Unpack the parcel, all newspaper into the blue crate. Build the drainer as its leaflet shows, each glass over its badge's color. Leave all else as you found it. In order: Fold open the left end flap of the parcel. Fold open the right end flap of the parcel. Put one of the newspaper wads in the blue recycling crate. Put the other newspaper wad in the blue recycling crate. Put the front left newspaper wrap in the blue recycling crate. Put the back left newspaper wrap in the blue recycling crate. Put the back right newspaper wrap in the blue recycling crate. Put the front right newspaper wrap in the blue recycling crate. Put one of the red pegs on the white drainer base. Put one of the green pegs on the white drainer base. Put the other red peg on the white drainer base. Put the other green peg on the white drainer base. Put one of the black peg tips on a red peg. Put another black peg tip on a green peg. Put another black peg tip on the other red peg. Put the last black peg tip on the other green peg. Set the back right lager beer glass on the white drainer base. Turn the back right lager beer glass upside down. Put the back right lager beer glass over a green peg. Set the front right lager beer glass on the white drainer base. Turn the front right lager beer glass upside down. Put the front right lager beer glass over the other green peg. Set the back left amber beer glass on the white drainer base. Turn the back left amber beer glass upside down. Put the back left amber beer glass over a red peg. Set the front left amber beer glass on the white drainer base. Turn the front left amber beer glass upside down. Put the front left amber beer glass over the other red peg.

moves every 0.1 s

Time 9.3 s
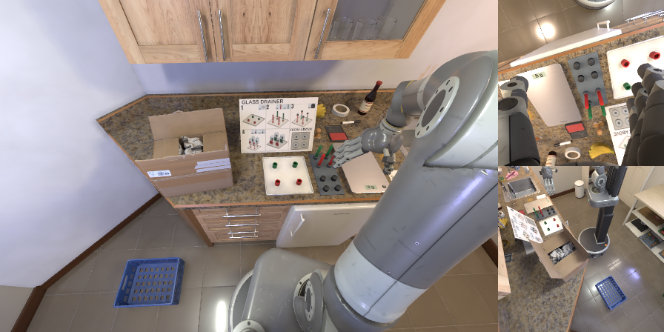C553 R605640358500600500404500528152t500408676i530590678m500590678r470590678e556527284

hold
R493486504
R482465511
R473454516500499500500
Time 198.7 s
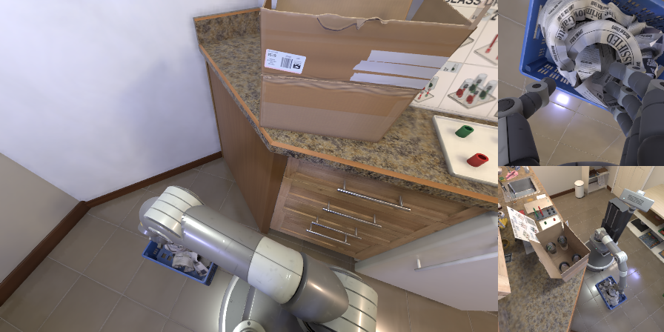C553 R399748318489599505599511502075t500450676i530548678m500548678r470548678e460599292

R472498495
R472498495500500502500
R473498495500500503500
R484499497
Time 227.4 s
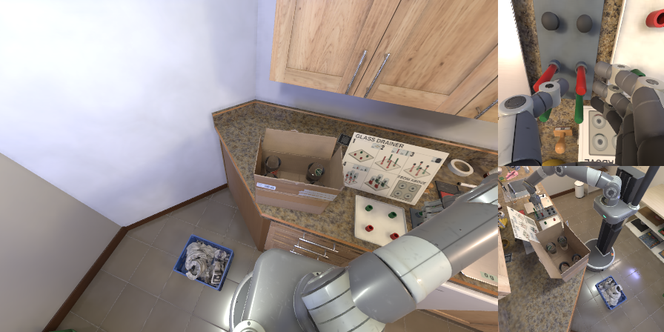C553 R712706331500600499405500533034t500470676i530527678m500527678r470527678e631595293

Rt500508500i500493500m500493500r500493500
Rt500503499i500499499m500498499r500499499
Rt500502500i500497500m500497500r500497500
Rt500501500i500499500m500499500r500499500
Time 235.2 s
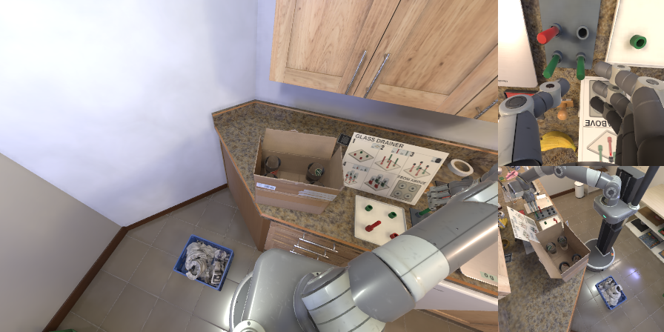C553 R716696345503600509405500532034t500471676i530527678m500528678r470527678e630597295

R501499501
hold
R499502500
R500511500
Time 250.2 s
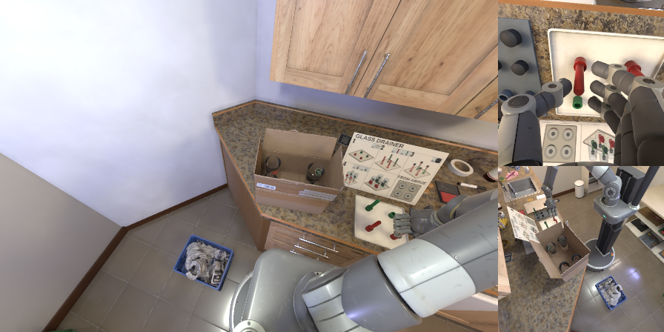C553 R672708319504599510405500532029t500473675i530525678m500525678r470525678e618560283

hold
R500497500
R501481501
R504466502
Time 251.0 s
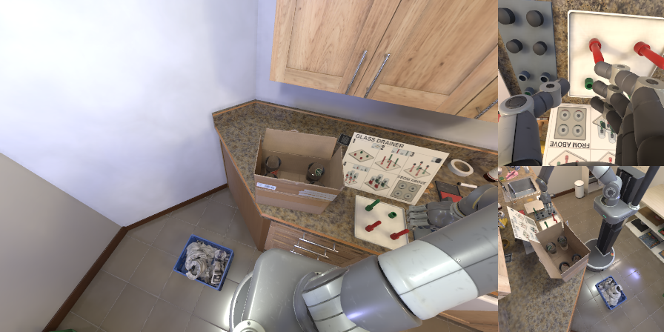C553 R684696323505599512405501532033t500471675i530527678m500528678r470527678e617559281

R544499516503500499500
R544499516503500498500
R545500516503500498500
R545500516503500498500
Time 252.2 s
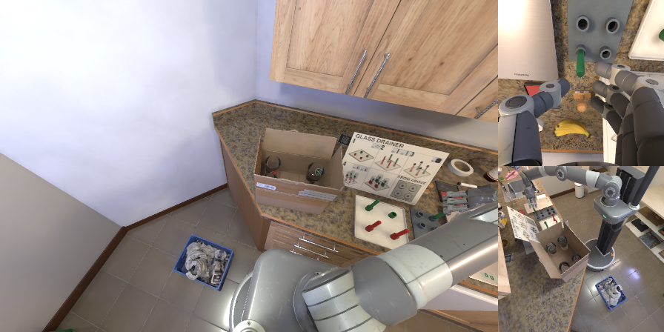C553 R730695340507597522405500532033t500471675i530527678m500528678r470527678e636607287

hold
hold
R500511500
R500522499
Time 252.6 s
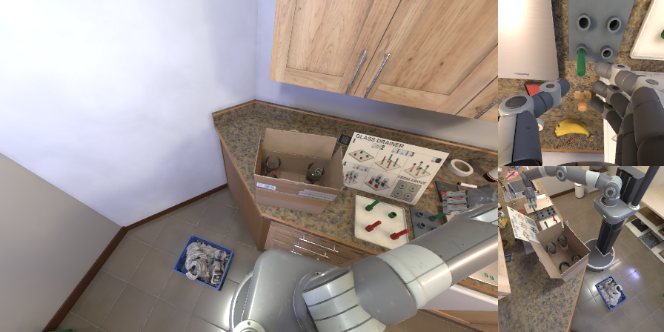C553 R731697340508597522405500532033t500471675i530527678m500528678r470527678e637608287

R499526499
R499523500
R499514500
hold
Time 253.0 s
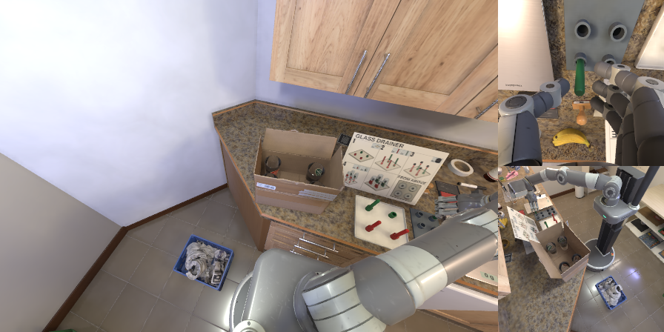C553 R730707340508597522405500532033t500471675i530527678m500528678r470527678e637614287

R500500499
Rt500503500i500496500m500495499r500496500
R500500500t500510500i500489500m500489499r500489500
Rt500502500i500499500m500498500r500499500
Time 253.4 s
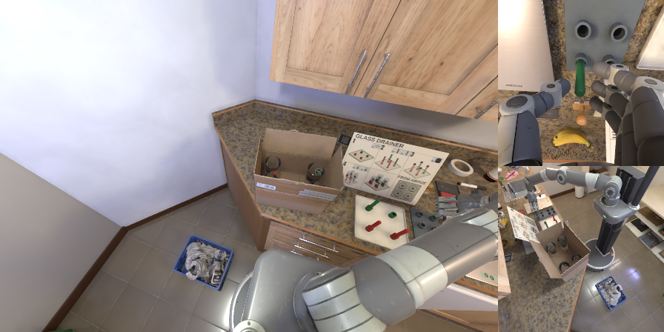C553 R730707340508597523405500532027t500474675i530524678m500524678r470524678e637614287

Rt500501500i500498500m500498500r500498500
Rt500504500i500496500m500496500r500496500
Rt500504500i500495500m500496500r500495500
Ri500495500m500496500r500495500
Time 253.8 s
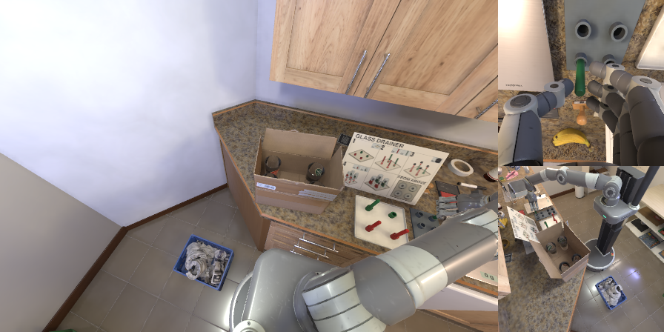C553 R730707340508597523405500532018t500478675i530519678m500519678r470519678e637614287

Rt500499500i500499500m500501500r500499500
Rt500502500i500499500m500499500r500499500
Ri500499500m500498500r500499500
Rt500501500m500499500
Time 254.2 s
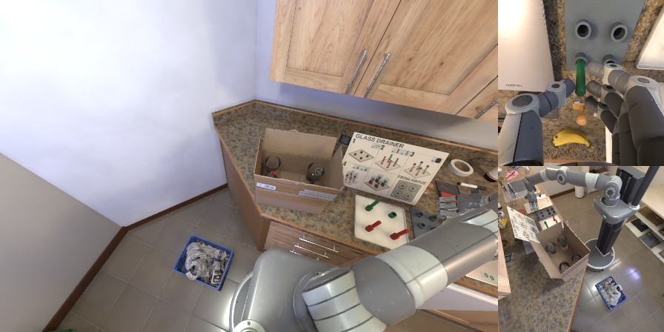C553 R730707340508597522405500532015t500480675i530517678m500518678r470517678e637614287

Rt500502500i500498500m500499500r500498500
Rm500499500
hold
Ri500499500m500498500r500499500
Rt500502499r500499499
Rm500497499
R500498500i500499500r500499500
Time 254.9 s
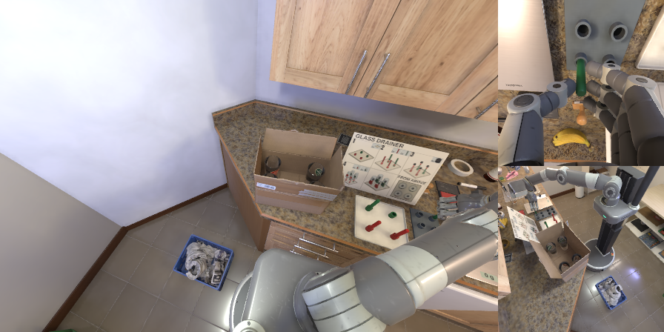C553 R730707340508597523405500532013t500481675i530515678m500517678r470515677e637614287

R500486500
R498474500
R489472502
R478479504
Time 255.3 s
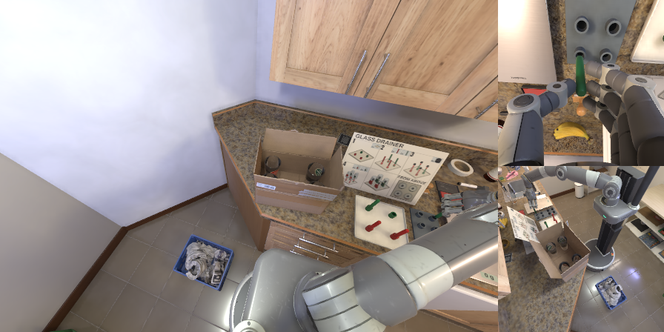C553 R728698340508597523405500532013t500481675i530514678m500517678r470514678e636603287

R468488506t500501500
R461495508
R456499509
R454500509
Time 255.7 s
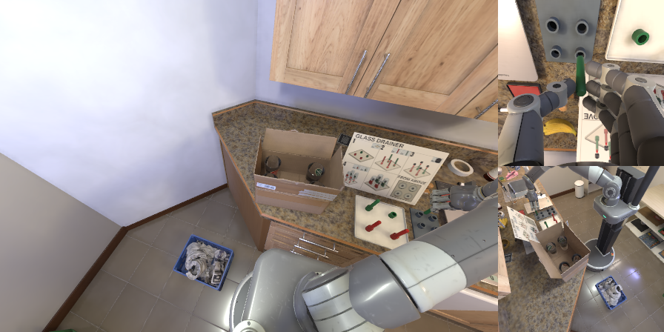C553 R712695343508597523405501532013t500480676i530514678m500517678r470514678e630581286

R454500509
R454499508m500498500e480469506
R454500509e479472507
R454500509t500501500e480476506
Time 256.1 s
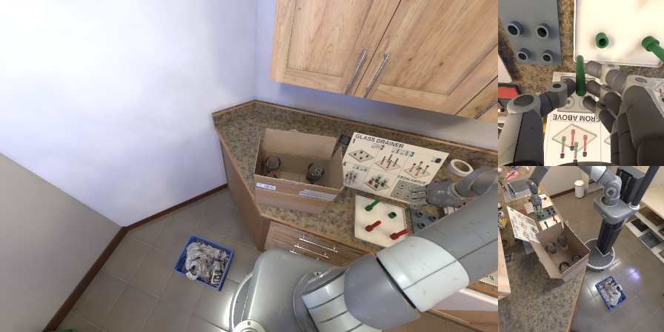C553 R692695347509597523405501532013t500480676i530514678m500517678r470514678e621567288

R468500506
R488500502
R499500500i500501500
Rm500499499
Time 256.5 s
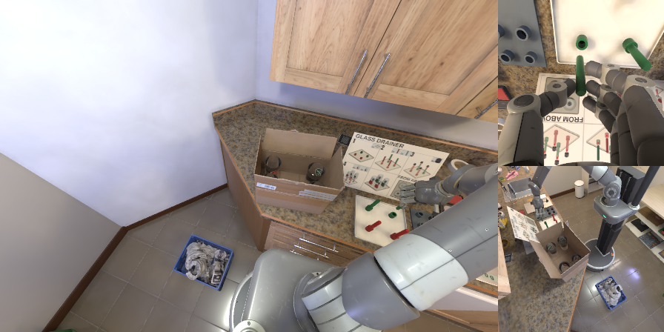C553 R683695349508597523405500532014t500480676i530514678m500517679r470514678e617563289

R500500500t500501500r500501500
R498502497
R496506492
R496507490
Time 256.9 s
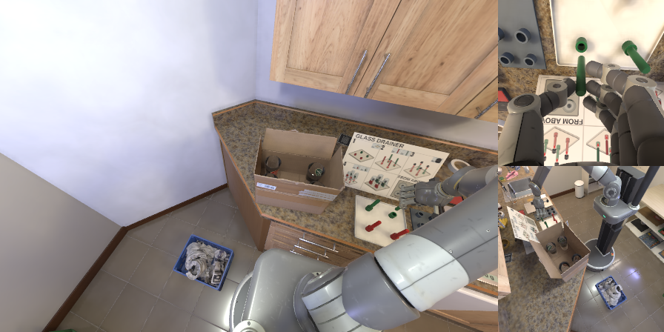C553 R683696347508597522405500532014t500480676i530515678m500517678r470515678e618563288

R495507490
R496509493
R498512497
R500514499
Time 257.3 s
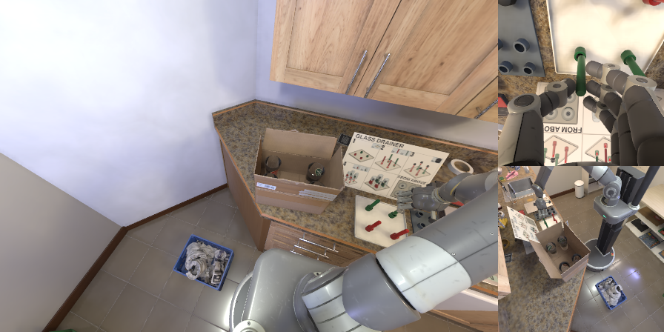C553 R681701344508597522405500532014t500480676i530515678m500517678r470515678e619564287

R500514500
R500513500
R500513500i500501500r500501500
R500509500
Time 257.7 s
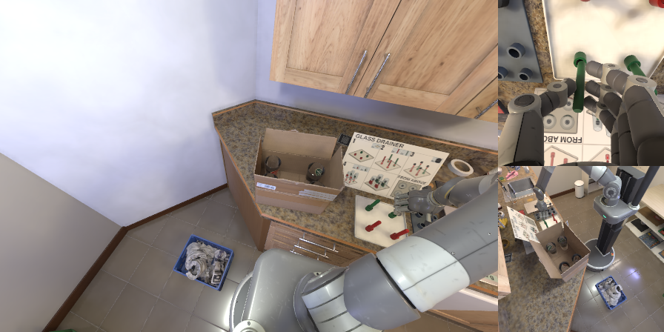C553 R681707344508597522405500532012t500481676i530515678m500517678r470515678e621568288

hold
Ri500501500r500501500
hold
Rt500499500i500503500m500502500r500502500
Rt500490500i500511500m500510500r500511500
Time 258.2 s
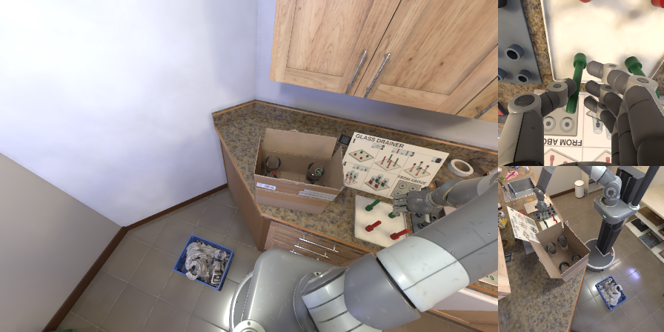C553 R681708344508597522405500532012t500481676i530517678m500517678r470517678e622568288

Rt500485500i500515500m500515500r500515500
Rt500487500
hold
hold
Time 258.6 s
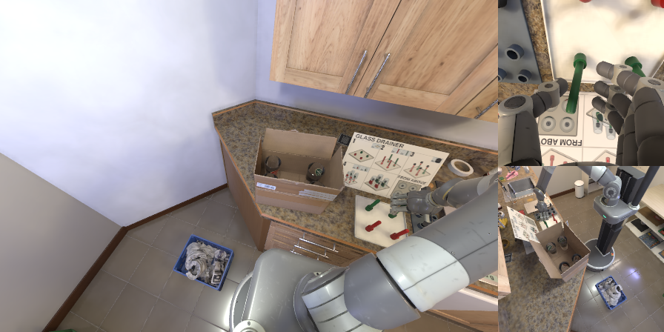C553 R681708344508597522405500532040t500468676i530531678m500531678r470531678e622568288

hold
R502499503
R505498506
R506498508
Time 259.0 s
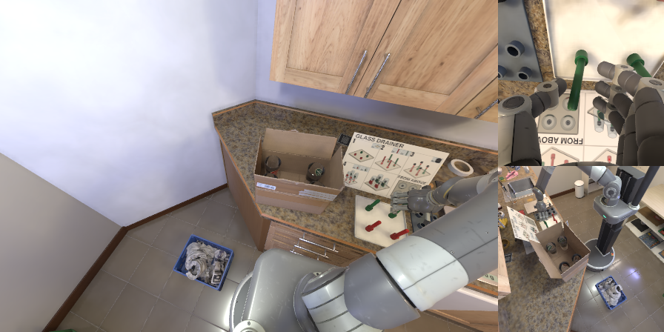C553 R683707346508597523405500532042t500466676i530532678m500531678r470532678e622569289

R506497508
R507497507
R507497507
R505498505
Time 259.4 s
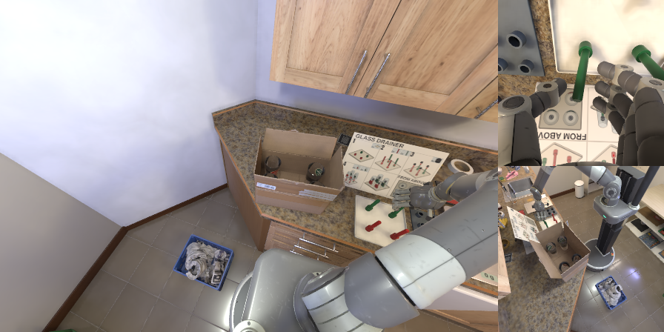C553 R686706349508597522405500532042t500466676i530532678m500531678r470532678e622571291

hold
hold
Rt500502500i500498500m500499500r500499500
Rt500510500i500490500m500491500r500490500
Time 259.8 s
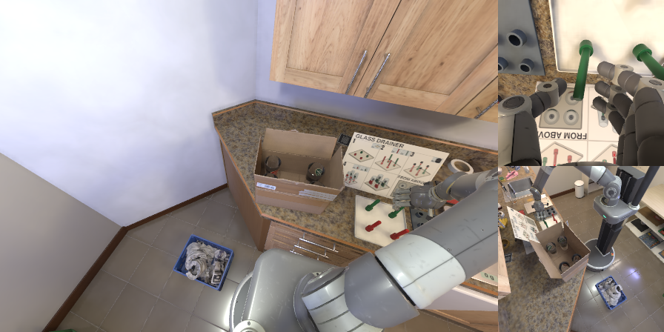C553 R686706349508597522405500532041t500467676i530531678m500531678r470531678e622571291

Rt500512500i500488500m500489500r500488500
Rt500512500i500488500m500489500r500488500
Rt500502499i500499500m500499500r500499500
Rt500504499i500498500m500499500r500499500
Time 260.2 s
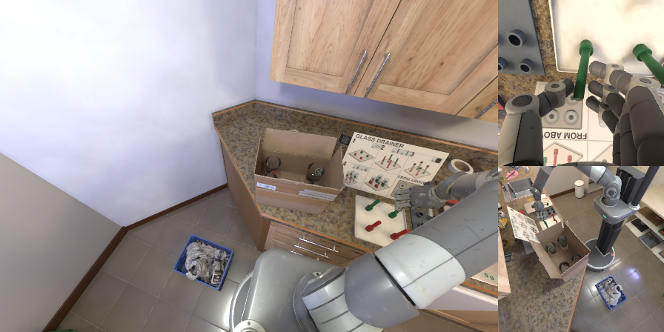C553 R686706349508597522405500532021t500477676i530521678m500522678r470521678e622571291

Rt500504500i500497500m500496500r500497500
Rt500503500i500497500m500498500r500497500
hold
Rt500501500i500498500m500497500r500498500
Rt500502499m500498499
Rt500501500i500499500m500499500r500499500
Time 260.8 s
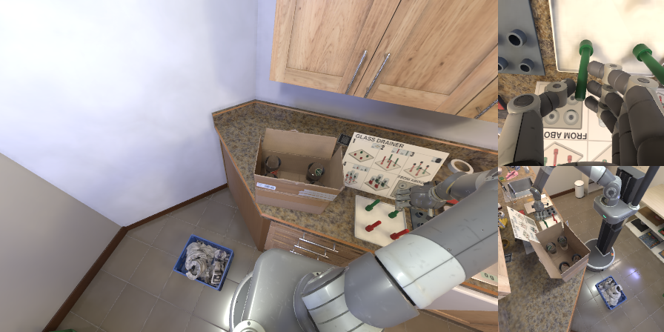C553 R686706349508597522405500532014t500481675i530517678m500518678r470517678e622571291

hold
Rt500502500i500499500m500499500r500499500
hold
Rm500498499
Rt500502499i500499499m500497499r500499499
hold
Rr500499500
hold
R498499498
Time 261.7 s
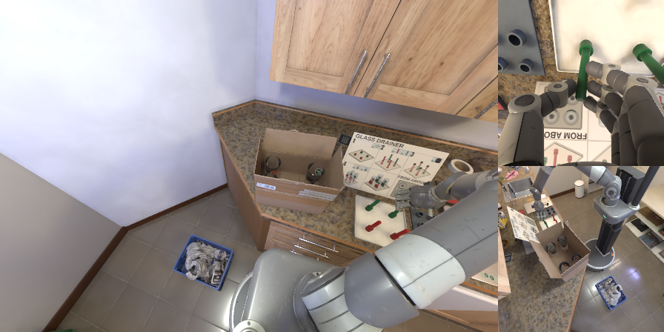C553 R686706349508597522405500532013t500482675i530515677m500519678r470516678e622571291

R495497495
R494497492
R493497491
R493497492
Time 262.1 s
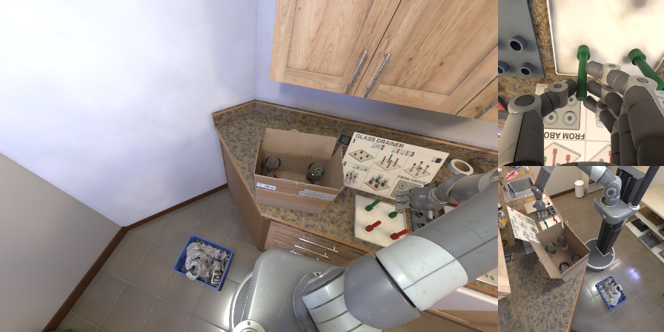C553 R683705346508597523405500532013t500482675i530515677m500519678r470515678e621568289

R493498492
R495503494
R499507498
R500510500
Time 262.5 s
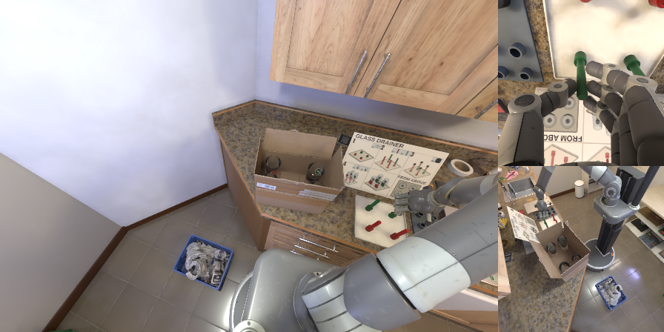C553 R681706344508597523405500532013t500482675i530515677m500519678r470515678e621567288

R500510500
R499507500
R500503500
hold
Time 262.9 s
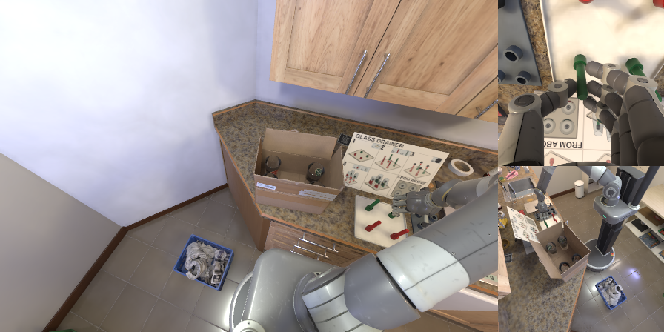C553 R681709344508597523405500532013t500482675i530515677m500519678r470515678e622569288

hold
Rt500501500
Rm500499500
Rt500499500m500501500
Rt500498500i500502500m500502500r500502500
Rt500497500i500504500m500503500r500504500
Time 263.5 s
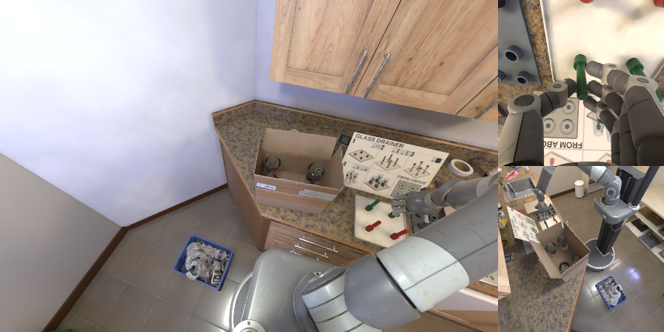C553 R681709344508597522405500532016t500481675i530516677m500520678r470516678e622569288

Rt500495500i500505500m500504500r500505500
Rt500491500i500510500m500508500r500511500
Rt500492500i500509501m500506500
Rt500494500
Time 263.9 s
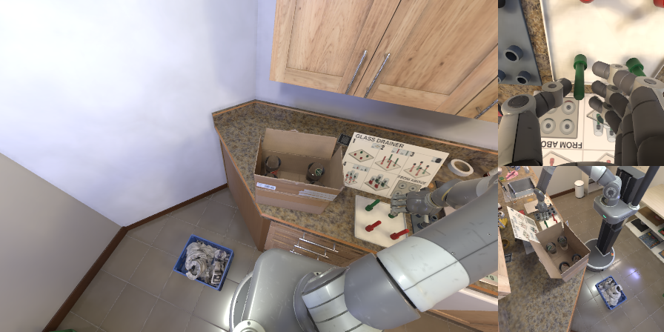C553 R681709344508597522405500532030t500473675i530525678m500527678r470526678e622569288

Rt500496500
R500499500
R500484499i500501500
R501464497t500498500i500503500m500502500r500502500e486477495
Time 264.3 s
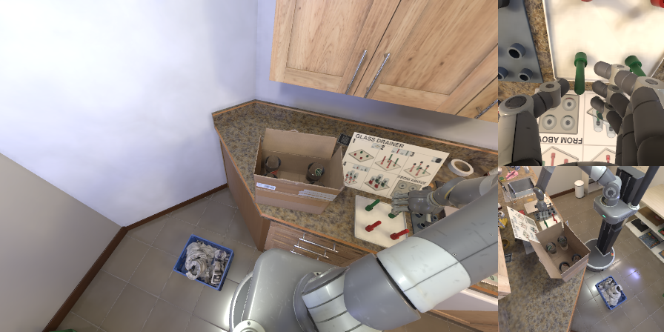C553 R681704344508597523405500532034t500470675i530527678m500527678r470528678e621567287

R505464485498500500500t500497500i500503500m500503500
R510479470496500501500r500502500
R516493459494500503500
R520499453493500503500
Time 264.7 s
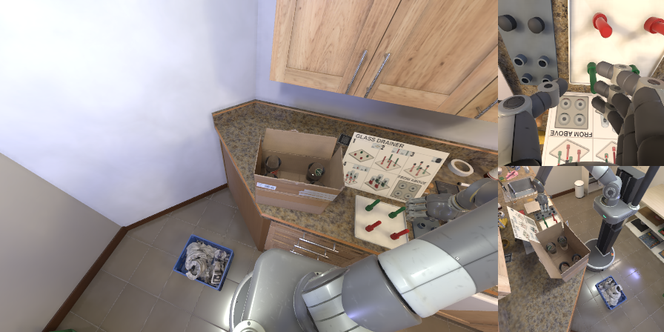C553 R687696329506599516405501532039t500468676i530530678m500530678r470530678e618561283

R519500452493500503500
R518499452493500503500
R518501454493500502500
R518505456493500502500
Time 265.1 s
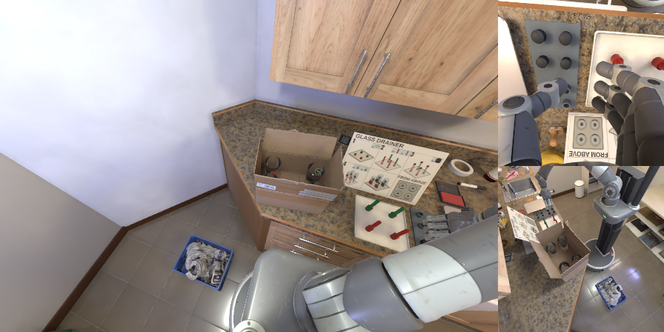C553 R695696308502600506405500532039t500468676i530530678m500530678r470530678e622563277

R515512462493500502500
R512519470495500502500
R507532481
R503543492499500500500e514527505
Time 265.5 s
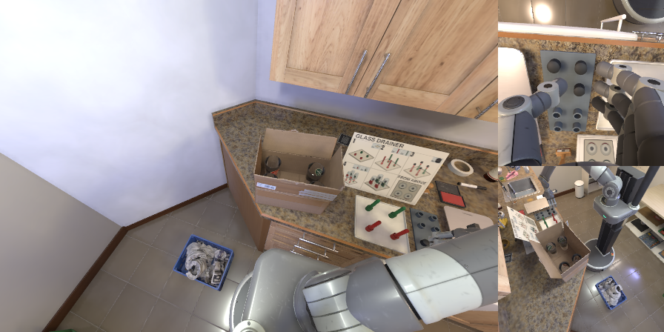C553 R700707297499600500405499532039t500468676i530530678m500530678r470530678e628571275

R500534499
R499514502
hold
hold
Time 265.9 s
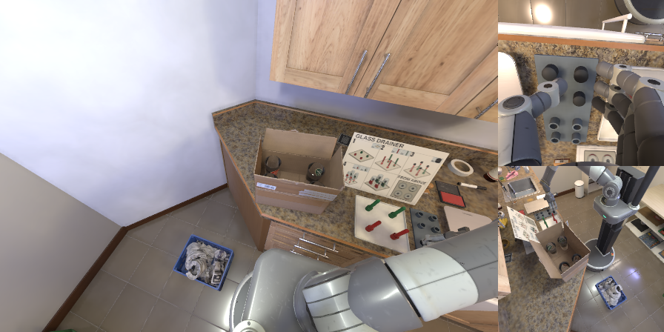C553 R700713297500600500405500532039t500468676i530530678m500530678r470530678e631577277

R500511500
R499523501
R498527501
R498523501
